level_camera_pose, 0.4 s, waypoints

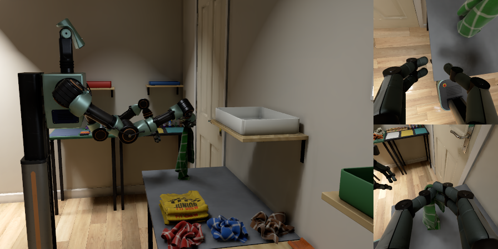R 12 336 1851, 8 52 85, 100 -1 -8, 0, tips 0 -7 146, 12 3 147, -12 6 147. L -179 461 1996, 35 93 -9, 6 -12 -99, 28, tips 0 23 145, 12 -22 146, -12 -22 146. Base. Camera 1413, 0 18 98, 100 -1 0
R503584713508552585600499492000t500500500i500500500m500500500 L455615749535593491506488401028t500500500i500500500m500500500 B500500500

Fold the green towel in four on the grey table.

Rt500515493i500490495m500490496 L455615749534593491506488401028
